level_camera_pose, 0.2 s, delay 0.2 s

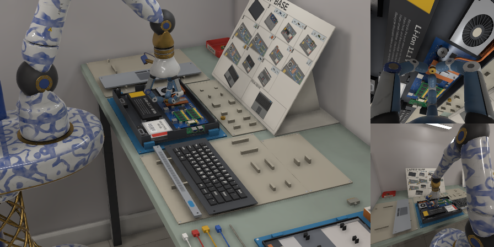R -83 811 1709, 0 100 0, 96 0 28, 19, tips 0 -17 132, 16 7 132, -16 9 133. Base. Camera 832, -1 46 89, 100 3 0
R479703677500600500596500528019t500500500i500500500m500500500 B500500500

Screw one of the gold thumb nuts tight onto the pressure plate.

R479703677499600500535500594020i500501500
